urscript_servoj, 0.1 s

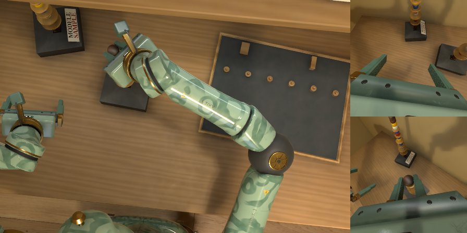R joints 131 18 -81 83 -105 77 -3, 627 51 310, 43 56 -71, 79 -61 1, 25. L joints 149 54 -102 138 118 -117 118, 504 248 217, 64 24 -73, 8 -97 -24, 110. Torso joints 145. Base. Camera 323 -120 1154, 19 2 -98, 10 -100 0
servoj([2.2908, 0.3116, -1.4112, 1.4480, -1.8397, 1.3368, -0.0574]) # right
rq_move(196) # right
servoj([2.6056, 0.9503, -1.7884, 2.4070, 2.0556, -2.0436, 2.0578]) # left
rq_move(0) # left
set_torso([0.145])
set_base([0.000, 0.000, 0.0000])

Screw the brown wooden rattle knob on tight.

servoj([2.4320, 0.2135, -1.5522, 1.5026, -2.0963, 1.4628, 0.5156]) # right
rq_move(209) # right
servoj([2.6044, 0.9505, -1.7887, 2.4066, 2.0537, -2.0435, 2.0573]) # left
set_base([0.000, 0.000, -0.0002])
